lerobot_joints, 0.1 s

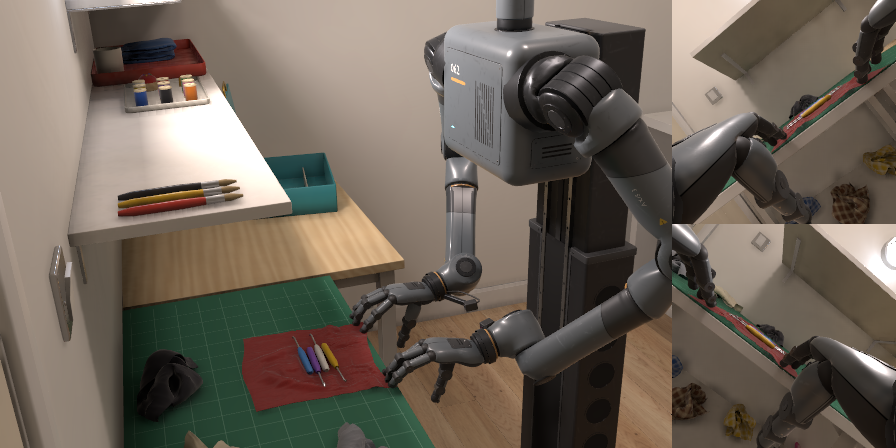R joints -22 36 -62 89 -101 -59 132, 283 -100 767, 61 2 -79, 79 2 61, 93, tips 16 -11 122, 28 93 127, 6 104 125, -18 105 121. L joints -32 30 -44 89 -122 -43 141, 292 97 764, 61 -7 -79, -78 7 -62, 96, tips 17 11 122, 29 -101 125, 6 -102 125, -18 -105 121. Torso joints 758. Base. Camera 732 1206 1581, -25 -89 -38, -95 29 -6
{"right_j1.pos": -21.6, "right_j2.pos": 36.4, "right_j3.pos": -61.7, "right_j4.pos": 88.6, "right_j5.pos": -101.4, "right_j6.pos": -59.0, "right_j7.pos": 132.0, "right_grip.pos": 97, "right_thumb_x.pos": 16.4, "right_thumb_y.pos": -11.2, "right_thumb_z.pos": 122.4, "right_index_x.pos": 27.7, "right_index_y.pos": 92.8, "right_index_z.pos": 126.6, "right_middle_x.pos": 5.6, "right_middle_y.pos": 104.2, "right_middle_z.pos": 124.8, "right_ring_x.pos": -17.8, "right_ring_y.pos": 104.5, "right_ring_z.pos": 121.3, "left_j1.pos": -31.8, "left_j2.pos": 29.6, "left_j3.pos": -44.1, "left_j4.pos": 89.2, "left_j5.pos": -122.2, "left_j6.pos": -43.0, "left_j7.pos": 141.2, "left_grip.pos": 100, "left_thumb_x.pos": 16.8, "left_thumb_y.pos": 11.2, "left_thumb_z.pos": 122.3, "left_index_x.pos": 28.5, "left_index_y.pos": -100.7, "left_index_z.pos": 125.2, "left_middle_x.pos": 5.6, "left_middle_y.pos": -102.2, "left_middle_z.pos": 124.9, "left_ring_x.pos": -17.8, "left_ring_y.pos": -104.7, "left_ring_z.pos": 121.4, "t1.pos": 757.6, "forward.pos": 0.0, "left.pos": 0.0, "turn_left.pos": 0.0}

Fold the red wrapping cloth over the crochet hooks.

{"right_j1.pos": -20.1, "right_j2.pos": 35.8, "right_j3.pos": -60.7, "right_j4.pos": 88.3, "right_j5.pos": -99.8, "right_j6.pos": -57.2, "right_j7.pos": 131.2, "right_grip.pos": 95, "right_thumb_x.pos": 16.5, "right_thumb_y.pos": -11.4, "right_thumb_z.pos": 122.5, "right_index_x.pos": 27.3, "right_index_y.pos": 88.3, "right_index_z.pos": 127.5, "right_middle_x.pos": 5.6, "right_middle_y.pos": 104.6, "right_middle_z.pos": 124.8, "right_ring_x.pos": -17.4, "right_ring_y.pos": 104.7, "right_ring_z.pos": 121.2, "left_j1.pos": -30.4, "left_j2.pos": 28.9, "left_j3.pos": -43.5, "left_j4.pos": 88.9, "left_j5.pos": -121.1, "left_j6.pos": -41.5, "left_j7.pos": 140.4, "left_grip.pos": 100, "left_thumb_x.pos": 16.7, "left_thumb_y.pos": 11.3, "left_thumb_z.pos": 122.4, "left_index_x.pos": 28.7, "left_index_y.pos": -103.4, "left_index_z.pos": 123.7, "left_middle_x.pos": 5.6, "left_middle_y.pos": -104.8, "left_middle_z.pos": 124.3, "left_ring_x.pos": -17.4, "left_ring_y.pos": -104.8, "left_ring_z.pos": 121.4, "t1.pos": 757.4, "forward.pos": 0.1, "left.pos": 0.0, "turn_left.pos": 0.0}
